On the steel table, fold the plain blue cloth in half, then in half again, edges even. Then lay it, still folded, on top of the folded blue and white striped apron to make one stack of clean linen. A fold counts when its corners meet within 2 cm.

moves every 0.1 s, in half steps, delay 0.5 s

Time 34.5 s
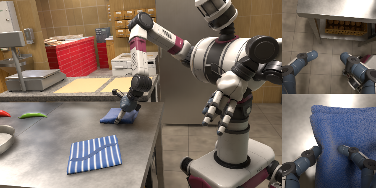C519 R459618500445580525525487596028t500477645i523603629m500522646r477602629e496512538 L540576403444582512521500598039t500529645i523397629m500472647r477398629e650538380

Rt500505500m500495500
Rt500505500m500495500
Rt500506500
R499504502t500506500m500500499
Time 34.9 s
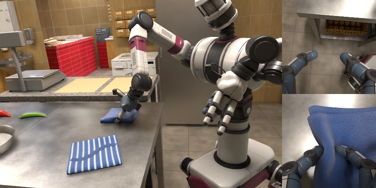C519 R460618501445580525525487596020t500481645i523603629m500518646r477602629e496512539 L540576403444582512521500598039t500529645i523397629m500472647r477398629e650538380

R499500502497500501500t500505498m500494498
R500490504493500501500t500510495i500498502m500484494r500496503
R502474508485500503500t500515493i500494505m500475490r500494505
R503454511474500506500t500516492i500492506m500474488r500494505
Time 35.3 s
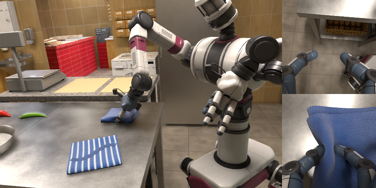C519 R460618501445580525525487596014t500484645i523603629m500516647r477602629e496511539 L540576403444582512521500598039t500529645i523397629m500472647r477398629e650538380

R502440513468500508500i500493506r500494505
R502434513466500509500i500494505r500494505
R502432513464500508500i500493505r500493505
R504432514463500510500r500493504
